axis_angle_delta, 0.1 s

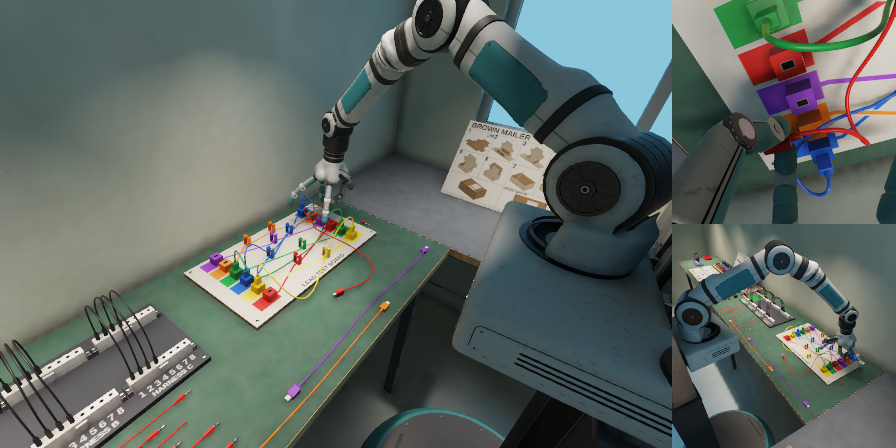R 647 -276 846, 8 -2 -100, 98 17 8, 77, tips 0 -6 146, 111 -36 129, 69 94 130, -9 14 148, -110 -36 130. Base. Camera 162 532 1367, 41 -74 -54, -85 -52 7

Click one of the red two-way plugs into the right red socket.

position: -0.4 -0.7 -2.3; rotation: -0.63 -0.73 -0.27 0.1; gripper: 6.2; thumb: 0.0 0.5 -0.2; index: 0.1 0.1 0.0; middle: 0.0 0.0 -0.1; ring: 0.3 -0.5 -0.2; little: -0.1 0.0 -0.1
base: 0.0 0.0 0.0
